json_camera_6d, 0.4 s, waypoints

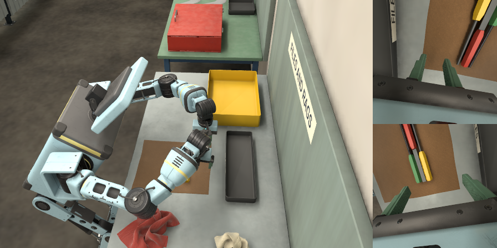R 39 167 1550, -3 50 87, 99 14 -4, 110. L 87 86 1734, 2 75 66, -100 -5 8, 36. Base. Camera 1276, -3 -76 -65
{"right": {"position": [0.039, 0.167, 1.550], "rotation": [0.143, -0.856, 0.497, 0.989, 0.140, -0.043], "gripper": 0.110}, "left": {"position": [0.087, 0.086, 1.734], "rotation": [-0.093, 0.655, -0.750, -0.996, -0.049, 0.080], "gripper": 0.036}, "base": [0.000, 0.000, 0.000]}

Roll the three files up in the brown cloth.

{"right": {"position": [0.059, 0.163, 1.572], "rotation": [0.095, -0.700, 0.708, 0.995, 0.062, -0.072], "gripper": 0.110}, "left": {"position": [0.087, 0.085, 1.733], "rotation": [-0.093, 0.655, -0.750, -0.996, -0.049, 0.081], "gripper": 0.036}, "base": [0.000, 0.000, 0.000]}
